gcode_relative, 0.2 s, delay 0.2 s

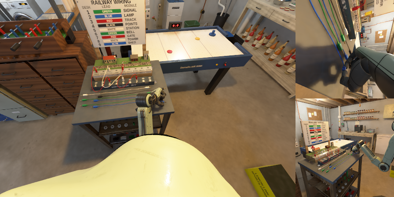R 552 -4 13, 12 -62 -77, 98 22 -3, 0, tips 22 43 128, 25 68 131, 8 53 76, -13 50 68. Base. Camera 101 15 668, 57 12 -81, 20 -98 0

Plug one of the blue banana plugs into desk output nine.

G91 G1 X21.4 Y15.7 Z12.1 A8.1 B2.4 C1.7 S0.5
